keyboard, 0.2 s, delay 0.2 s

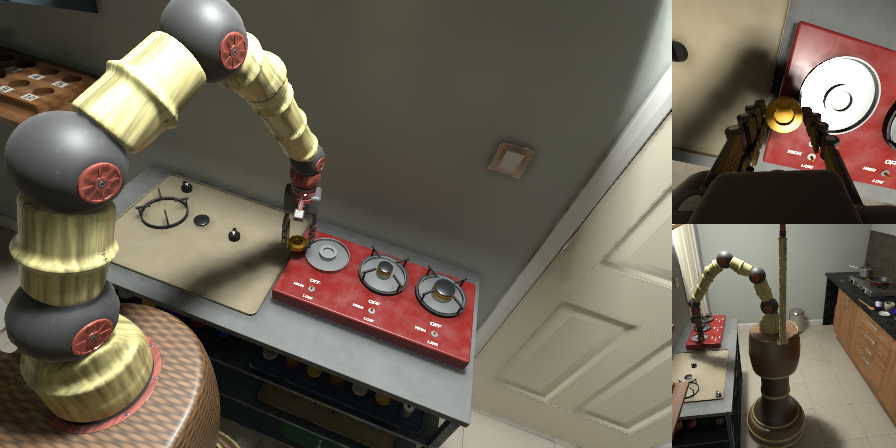R 2 785 760, -1 100 0, 100 1 -2, 50. Base. Camera 912, 10 68 73, 99 -14 0

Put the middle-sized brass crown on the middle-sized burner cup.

> d31 w1 e3 x9
